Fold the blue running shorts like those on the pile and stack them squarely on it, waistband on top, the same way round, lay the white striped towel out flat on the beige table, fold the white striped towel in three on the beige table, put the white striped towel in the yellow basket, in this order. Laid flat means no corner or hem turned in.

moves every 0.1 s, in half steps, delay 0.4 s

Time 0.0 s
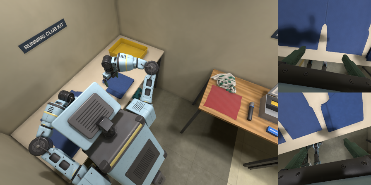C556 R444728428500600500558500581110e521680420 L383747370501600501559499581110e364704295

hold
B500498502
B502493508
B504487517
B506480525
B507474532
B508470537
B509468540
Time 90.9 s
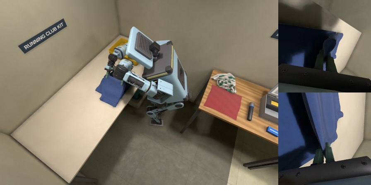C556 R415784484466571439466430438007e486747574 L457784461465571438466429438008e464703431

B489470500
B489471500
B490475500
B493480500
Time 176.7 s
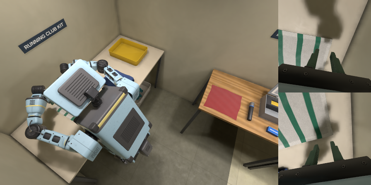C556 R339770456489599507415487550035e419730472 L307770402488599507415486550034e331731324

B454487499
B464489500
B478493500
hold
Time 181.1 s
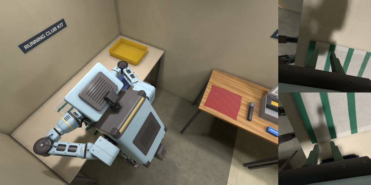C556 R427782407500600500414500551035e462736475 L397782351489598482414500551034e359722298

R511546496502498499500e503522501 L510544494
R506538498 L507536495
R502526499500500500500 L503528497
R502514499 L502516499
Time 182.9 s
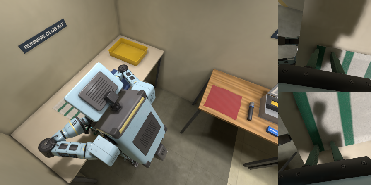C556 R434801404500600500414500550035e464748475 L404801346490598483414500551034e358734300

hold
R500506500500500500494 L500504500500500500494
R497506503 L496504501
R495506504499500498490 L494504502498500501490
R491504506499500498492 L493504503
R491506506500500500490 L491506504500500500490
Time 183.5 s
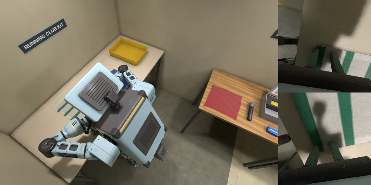C556 R434801404500600500414500550035e464748475 L404801346489598483414500551034e358734300

R491506506 L489504504
R493506505500500500494 L491506504500500500495
R491506506 L491504504
R493506505500500500495 L493504503500500500495
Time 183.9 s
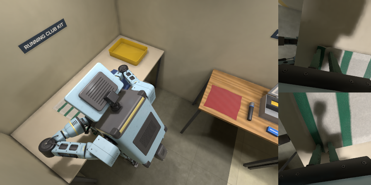C556 R433801404500600500414500550015e464748475 L403801347489598482414500551017e358734300

R493506505 L493506503
L494504502
hold
hold
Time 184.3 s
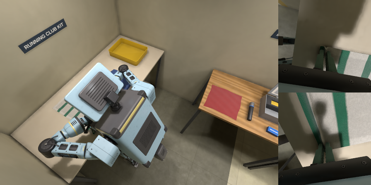C556 R432801405500600500413500550005e464748475 L401801348489598483414499551005e358734299

hold
L497506499
hold
hold
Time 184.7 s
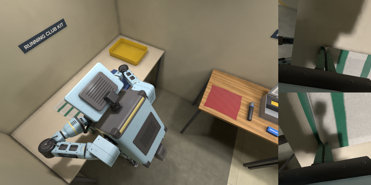C556 R431801405500600500413500550004e465748475 L401801348489598483414499551004e358734299

R496492501 L496492501
R494476502 L493478503497500499500
R491460504502502499500 L489462504
R487452505501502497500 L488452507
R484452509 L482450509499498498500
R479454513499500496500 L477454512499498496500
R472456516496500495500 L472458516498500494500
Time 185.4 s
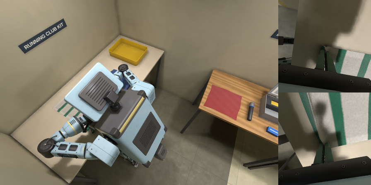C556 R430797406500600500414500551004e464745475 L399797349490598482414500551004e358731298

R468462517495500493500 L466462518497500493500
R463466521497500493500 L463466521499500492500
R460470523498500494500 L461470520500500494500
R460476523496500495500 L459474521499500492500e501486497
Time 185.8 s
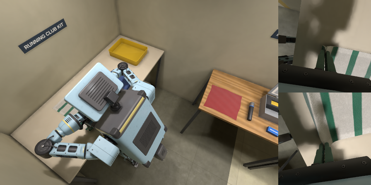C556 R425786408503600499414503551004e463739475 L395786351492598481414503550004e358726296

R460480523495500493500 L460478523498500490500
R456482524496500491500 L458482524499500492500
R456484524496500491500 L455486522499500492500
R454488525495500493500e482488488 L453488523498500490500
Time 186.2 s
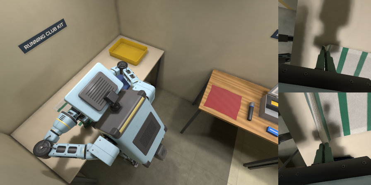C556 R417780413507600496414508551004e461736474 L386779356499598481414509550004e358723295

R454492525495500493500e482488488 L454492525498500490500
R456498524497500493500e481484486 L456498524497500493500
R456504524496500491500e478480483 L456504524496498491500
R455510527494502491500e481490484 L454512525496498491500
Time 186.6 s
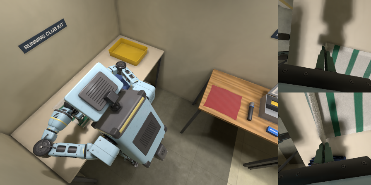C556 R407776418514599493415515550004e457734472 L376776361506598480415515550004e358723297

R455516527494502491500 L454516525498500490500
R457520526497500493500 L456516524499500492500
R460522525496500491500 L458522524496500491500
R461522522494500491500 L460524523496500491500
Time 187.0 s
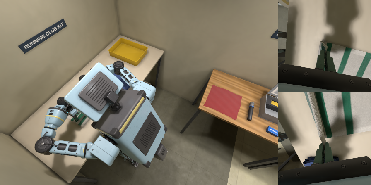C556 R399776423519598490416522550004e454731469 L368776366512597478415522549004e358724300

R461526522495500493500 L463526519498498490500
R463530521497500493500 L464530519499498492500
R465534521496500491500 L464534519499498492500
R469538519496500491500 L466538516498500490500
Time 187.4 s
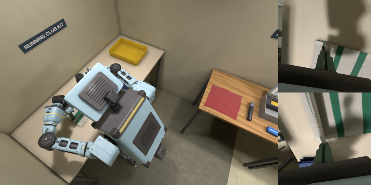C556 R389780429525596486418529549004e448733464 L358780372519595476417529548004e359727307

R470540516497500493500 L469540515498500490500
R476538514497500493500 L475538512499498492500
R481534512495500493500 L480534510499498492500
R486528508 L485528506500498494500
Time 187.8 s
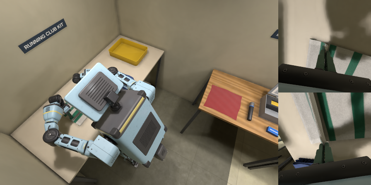C556 R380788434532593482420537548004e439738454 L349788376528593475420537547004e361733318

R491520506499500496500 L491520504500498496500
R497510503 L494510502
hold
hold
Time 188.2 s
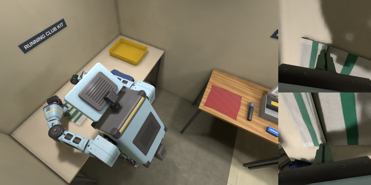C556 R376795436536591479422542547004e434741446 L345795379533591475421541546004e363737324

R500500500
hold
R500500500500500500510 L499500498500500500510
R500498500501500504509 L502498499503502501509
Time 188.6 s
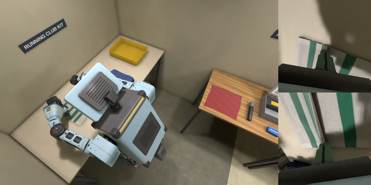C556 R375797437537591479422542546004e432742442 L344797379535591475421542545004e364739326

R500496500503500507515 L503494501504502505520
R499496498506498510500 L501496502506500510500
R499500498507498512525e521490535 L500498500509500511520
R499502498508500514500 L502502499512500513500
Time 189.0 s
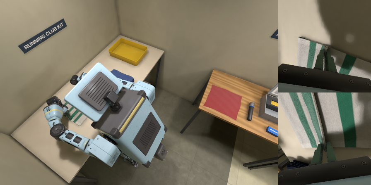C556 R375797437536591479422542547014e432742442 L344797379534591476421542545013e364739326

R500502500508500514510 L502502499510500513511
R502502499508500514500 L502502499510500513500e492488464
R502502499508500514509 L502504499512500513508
R502502499508500514500 L501504497509500511500
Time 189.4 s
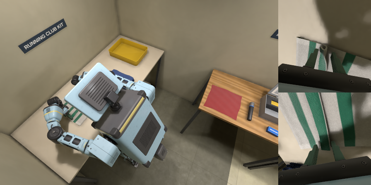C556 R375797436527595485418531548039e437740451 L345797379526595482418532548038e361738318

R502504499506500510504 L501502497508498510504
R502504499504500509500 L500502500507498508500
R502502499503500507500 L500502500504500505500
hold
